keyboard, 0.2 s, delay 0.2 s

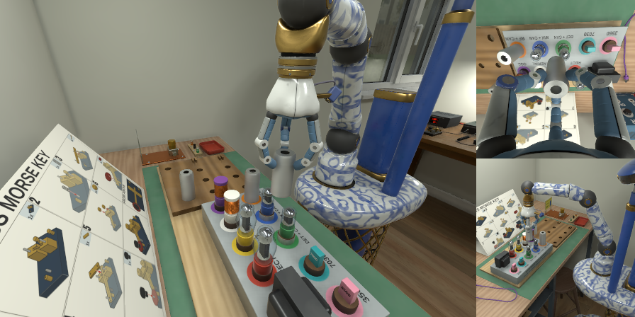R 93 179 371, 0 100 2, -12 2 -99, 36, tips 0 -25 145, 22 14 146, -24 15 146. Base. Camera 434, 1 44 90, 100 -1 0

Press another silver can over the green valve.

> d2 f6 s2 x15
